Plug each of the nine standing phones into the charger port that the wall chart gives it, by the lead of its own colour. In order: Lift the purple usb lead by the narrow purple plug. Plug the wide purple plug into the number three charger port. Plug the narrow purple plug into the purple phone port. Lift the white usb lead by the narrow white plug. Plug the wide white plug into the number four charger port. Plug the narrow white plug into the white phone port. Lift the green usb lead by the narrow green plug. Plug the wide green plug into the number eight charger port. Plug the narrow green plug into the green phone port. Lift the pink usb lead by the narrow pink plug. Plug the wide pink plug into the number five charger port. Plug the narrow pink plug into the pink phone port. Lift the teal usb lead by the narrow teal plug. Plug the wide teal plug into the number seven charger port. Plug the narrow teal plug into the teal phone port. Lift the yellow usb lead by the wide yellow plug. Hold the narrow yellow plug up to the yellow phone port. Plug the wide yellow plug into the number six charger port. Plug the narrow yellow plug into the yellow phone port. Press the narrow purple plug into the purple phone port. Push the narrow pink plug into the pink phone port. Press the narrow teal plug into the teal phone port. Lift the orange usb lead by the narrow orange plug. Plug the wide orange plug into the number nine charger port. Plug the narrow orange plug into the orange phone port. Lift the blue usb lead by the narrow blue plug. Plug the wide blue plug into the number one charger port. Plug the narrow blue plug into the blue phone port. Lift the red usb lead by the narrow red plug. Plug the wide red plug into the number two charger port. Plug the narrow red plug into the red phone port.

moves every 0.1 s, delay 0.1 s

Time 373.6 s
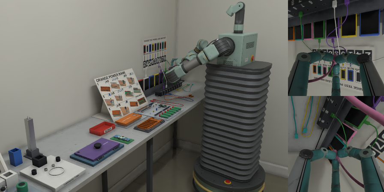C517 R595614883447577535436437543007t500491631i511505633m488506633e668621844 L558611826446542573443545432009t500506633i514493633m486492633e547601730

hold
hold
hold
R499498500 L502502502500497494500
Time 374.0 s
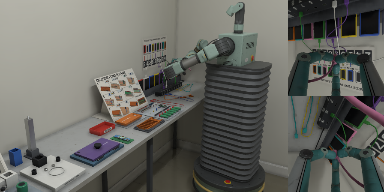C517 R596614883447577535436437543007t500491631i511505633m488506633e668621844 L558611826446542573443545432009t500506633i514493633m486492633e546599730

R498498501500500499500 L504506505501492487500
R495498502499500499500 L508512510501486477500
R493498503499500498500 L510517513502480471500e526521529
R492498504498500498500 L511520515502476468500e532522534
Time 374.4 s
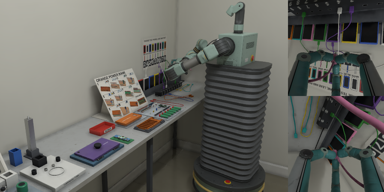C517 R594614884448578534435438543007t500491631i511505633m488506633e667620845 L559615829447554566465557425009t500506633i514493633m486492633e552605736

R491498505498500498500 L510521516502473468500e535521535
R490498506498500497500 L510522516501471469500e538519536
R488497506498500497500 L510523516500470470500
R487498507498500497500 L511524515500468472500
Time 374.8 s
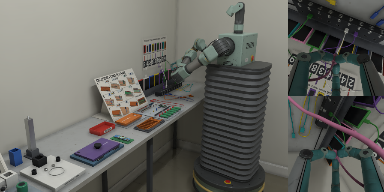C517 R590614887451581532433441545007t500491631i511505633m488506633e662617846 L563624834452573549515562423009t500506633i514493633m486492633e565612748

R485497508498500497500 L510525515499467474500
R482498510497500496500 L510528516499466476500
R478497513497500494500 L509531516498466478500
R472497516496500493500 L506535513498472483500
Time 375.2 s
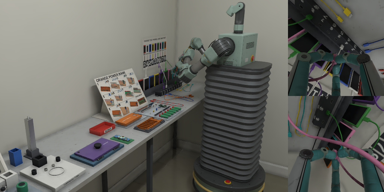C517 R584614891455584529430446547007t500491631i511505633m488506633e656611849 L566634840461587529561548438009t500506633i514493633m486492633e579614760

R470497516496500493500 L500536511498479488500e510492514
R478497512497500495500 L490532511
R489497504 L481525513500495498500
L476519514
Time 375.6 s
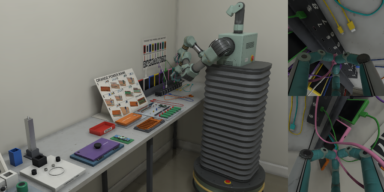C517 R576614896461589525426454549007t500491631i511505633m488506633e648602851 L564647845466592520577540450009t500506633i514493633m486492633e582611765

R501497498500500500500 L475514515501500500500
L478510513
L482507510
L489503505
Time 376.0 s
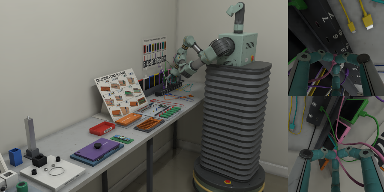C517 R576613896461589525426454549007t500491631i511505633m488506633e648602851 L556652850466592520577540450009t500506633i514493633m486492634e579605768

hold
R501498498
hold
hold
L501502497501501500500
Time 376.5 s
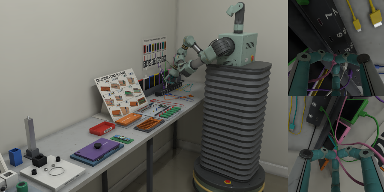C517 R576613896461589525426454549007t500491631i511505633m488506633e648602851 L555652851466592521577540450009t500506633i514493633m486492634e579605768

L501504496
L501506495500501499500
L500504497500501499500
L500504497
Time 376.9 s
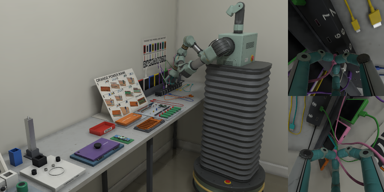C517 R576614896461589525426454549007t500491631i511505633m488506633e648602851 L555654850467592521576540449009t500506633i514493633m486492634e579606767

L500503498
hold
Li475514476m525515476
hold
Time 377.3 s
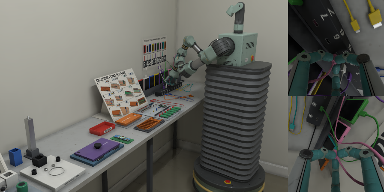C517 R576613896461589525426454549007t500491631i511505633m488506633e648602851 L555655850467592522576540449009t500505632i514492634m486492634e579606767

hold
L501501498
L501502498
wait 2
L501505498
L501507497
hold
